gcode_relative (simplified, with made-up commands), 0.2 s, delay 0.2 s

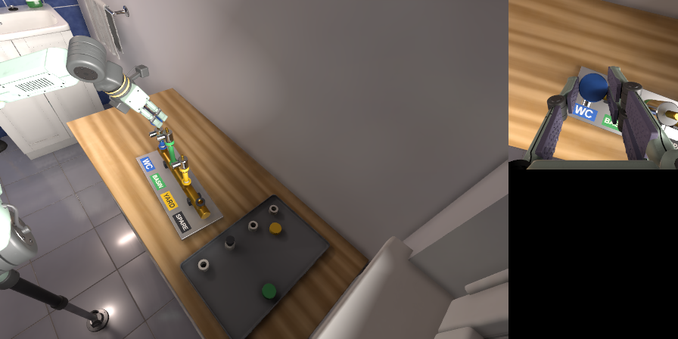R 637 218 200, 47 15 -87, 31 -95 1, 34. Base. Camera 460 -422 688, 46 47 -75, 78 -62 10

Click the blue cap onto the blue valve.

G91 G1 X0.6 Y-0.6 Z-5.3 A0.0 B0.0 C0.0 S0.0
